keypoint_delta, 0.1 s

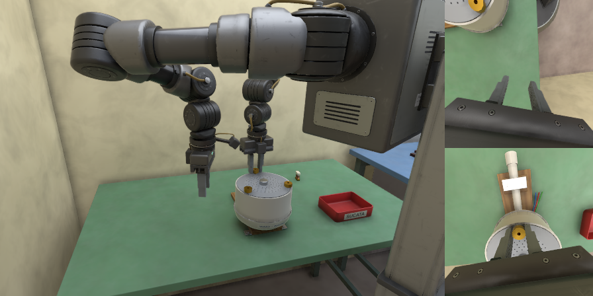R 119 417 897, 0 100 0, 94 0 33, 25. L -53 369 671, 0 100 0, -13 0 -99, 42. Base. Camera 596, 0 35 94, 100 0 0

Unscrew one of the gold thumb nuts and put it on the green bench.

R501499499529501500470500501 L500500499 B500500500
